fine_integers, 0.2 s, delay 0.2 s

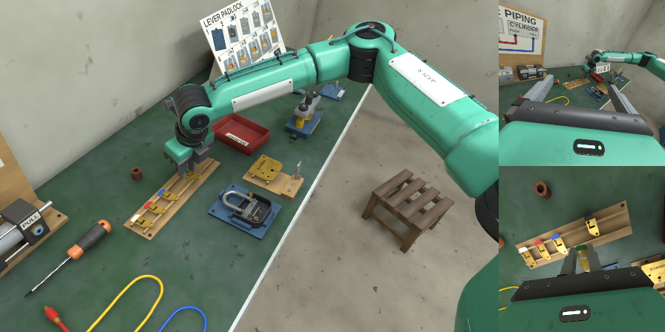R 644 -438 73, 16 -9 -98, -46 -89 1, 22. L 506 69 316, 42 -90 -7, -89 -43 15, 110. Base. Camera 410 115 675, 10 -71 -70, -97 -21 7
64392,-43796,7340,29910,-7250,2783,2200,50595,6869,31586,16241,-8735,13737,11000,0,0,0

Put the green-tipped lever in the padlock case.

57071,-42728,8079,25384,-14688,2231,1,50623,6844,31570,16238,-8732,13745,11000,1,3,3
